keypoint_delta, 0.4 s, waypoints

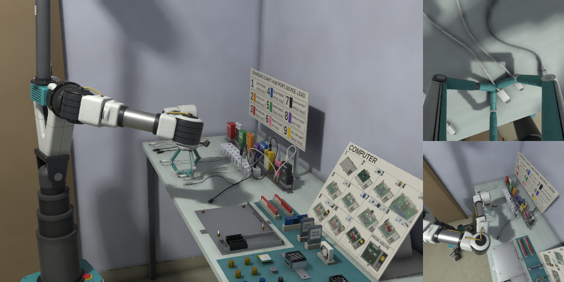R -92 817 1957, 0 100 0, -61 0 -79, 2, tips 0 -1 167, 10 6 167, -8 4 166. Base. Camera 796, 0 31 95, 100 -1 0

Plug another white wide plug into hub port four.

R501474500496501498502501505t500503498i496497498m502500499 B500500500
